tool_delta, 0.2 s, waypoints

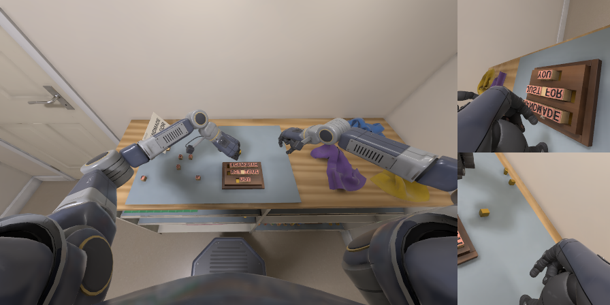R 253 553 417, 0 100 0, -50 0 87, 16, tips 15 25 124, 15 69 125, 6 43 74, -10 40 66, -22 39 60. L 14 576 393, 24 92 30, -78 0 63, 16, tips 15 -25 124, 15 -69 126, 6 -43 73, -10 -40 65, -22 -40 58. Base. Head 0 54. Camera 664, 0 82 58, 100 0 0

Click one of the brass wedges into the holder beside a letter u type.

R509509503500500501500t500500500i500500500m501500499r500501499l500500500 L482532507489515466499t500499500i499501500m500500500r500500500l500500499 B500499500 E495498
